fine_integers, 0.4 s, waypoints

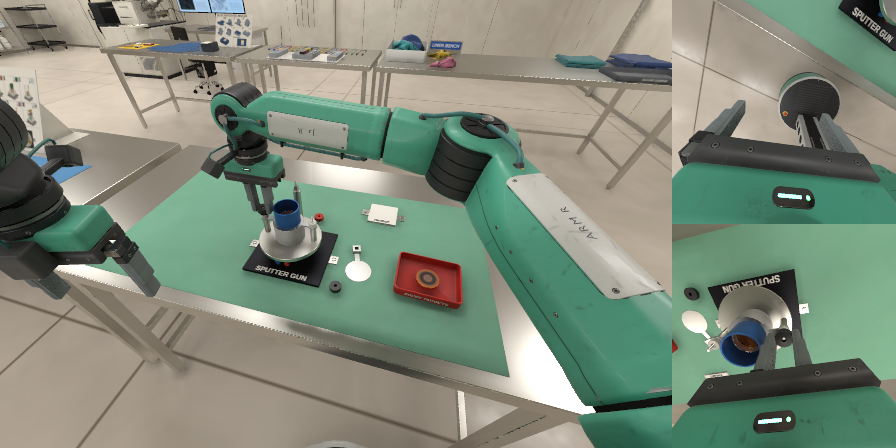R 600 148 136, -1 0 -100, 29 96 0, 23. L 347 300 207, 0 0 -100, 0 -100 0, 110. Camera 138 0 503, 74 -2 -68, -3 -100 0
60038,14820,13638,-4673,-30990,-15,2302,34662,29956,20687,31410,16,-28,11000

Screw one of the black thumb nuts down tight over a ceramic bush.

60040,14803,13632,-17968,-25705,24,0,34653,29951,20686,31421,15,-13,11000
